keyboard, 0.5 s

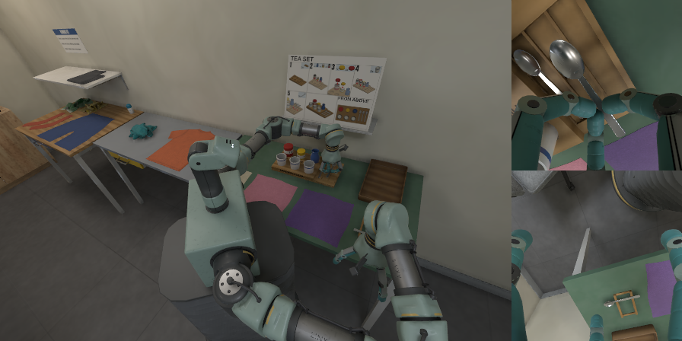R 238 695 312, 0 100 0, -18 0 98, 142, tips 0 -82 147, 71 41 147, -71 41 147. L 281 840 891, 1 100 2, 83 0 -56, 5, tips 0 15 132, 7 -6 132, -6 -5 132. Base. Camera 892, -8 66 75, 99 13 0

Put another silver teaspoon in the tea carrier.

L> a2 f20 w19 q2 x5
